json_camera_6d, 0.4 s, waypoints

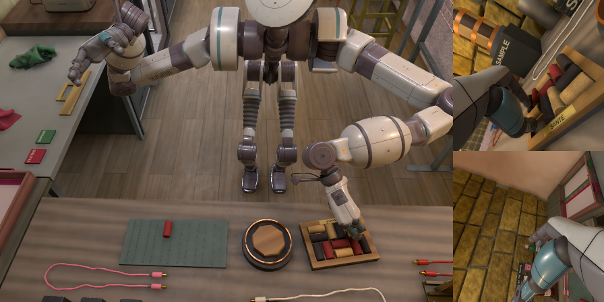R -346 -233 873, 28 64 -72, -88 47 8, 119, tips 21 -14 152, 30 130 154, 6 130 155. L 385 232 983, 55 62 56, -14 -60 79, 14, tips 22 -35 153, 24 -82 155, 9 -56 79. Base. Camera 981, -4 -62 -78
{"right": {"position": [-0.346, -0.233, 0.873], "rotation": [-0.389, -0.607, -0.693, -0.879, 0.471, 0.082], "gripper": 0.119, "thumb": [0.021, -0.014, 0.152], "index": [0.030, 0.130, 0.154], "middle": [0.006, 0.130, 0.155]}, "left": {"position": [0.385, 0.232, 0.983], "rotation": [-0.825, 0.511, 0.243, -0.136, -0.596, 0.791], "gripper": 0.014, "thumb": [0.022, -0.035, 0.153], "index": [0.024, -0.082, 0.155], "middle": [0.009, -0.056, 0.079]}, "base": [0.000, 0.000, 0.000]}

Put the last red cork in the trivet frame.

{"right": {"position": [-0.346, -0.233, 0.873], "rotation": [-0.389, -0.606, -0.693, -0.878, 0.471, 0.082], "gripper": 0.119, "thumb": [0.021, -0.014, 0.152], "index": [0.030, 0.130, 0.154], "middle": [0.006, 0.130, 0.155]}, "left": {"position": [0.384, 0.227, 0.976], "rotation": [-0.825, 0.511, 0.243, -0.135, -0.596, 0.791], "gripper": 0.013, "thumb": [0.022, -0.034, 0.153], "index": [0.024, -0.081, 0.155], "middle": [0.009, -0.054, 0.091]}, "base": [0.000, 0.000, 0.000]}
